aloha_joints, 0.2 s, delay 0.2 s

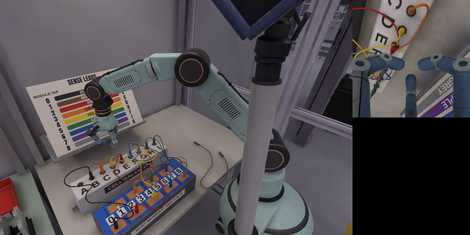R joints -36 35 73 -5 66 38, 477 344 201, 0 1 -100, 100 -2 0, 24, tips 0 -20 133, 17 10 133, -17 10 133. Torso joints 279. Base. Camera -166 573 742, 61 -58 -54, -68 -73 3
[-0.621, 0.614, 1.270, -0.079, 1.144, 0.668, 0.17, 0.000, -0.020, 0.133, 0.017, 0.010, 0.133, -0.017, 0.010, 0.133, 0.279, 0.000, 0.000, 0.000]

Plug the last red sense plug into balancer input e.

[-0.621, 0.614, 1.271, -0.079, 1.144, 0.668, 0.00, 0.000, 0.006, 0.126, 0.008, 0.004, 0.136, -0.007, 0.004, 0.137, 0.279, 0.000, 0.000, 0.000]
